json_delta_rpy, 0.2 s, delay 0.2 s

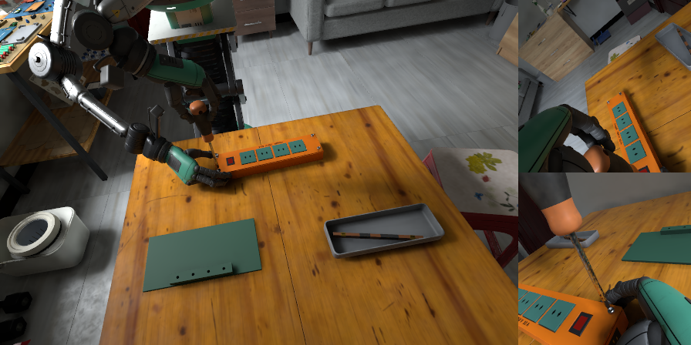R 475 31 705, -24 80 -55, 96 27 -1, 68, tips 15 7 124, 24 92 125, 6 90 125, -10 43 56, -22 42 51. L 508 30 902, -5 2 -100, 16 -99 -3, 24, tips 14 -27 124, 23 -65 125, 6 -67 126, -10 -43 56, -21 -38 54. Base. Camera 969 127 1237, -64 1 -77, 13 99 -10

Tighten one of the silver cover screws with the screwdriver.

{"right": {"grip": 0.56}, "left": {"position": {"x": 0.0, "y": 0.3, "z": -4.7}, "grip": 0.10}}
